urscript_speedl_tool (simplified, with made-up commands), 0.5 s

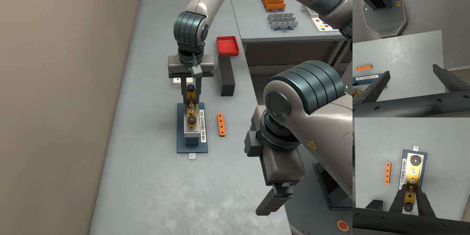R 19 586 523, 0 100 0, -100 0 1, 28. L 146 483 201, 0 100 0, -1 0 -100, 128. Base. Camera 729, -4 79 61, 100 5 0

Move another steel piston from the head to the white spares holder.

right: speedl(in_tool([-0.002, 0.002, -0.073, 0.00, 0.00, 0.00]), a=5)
right: rq_move(254)
left: speedl(in_tool([-0.001, 0.000, 0.000, 0.00, 0.00, 0.00]), a=5)
left: rq_move(0)
set_base([0.000, 0.000, 0.000])
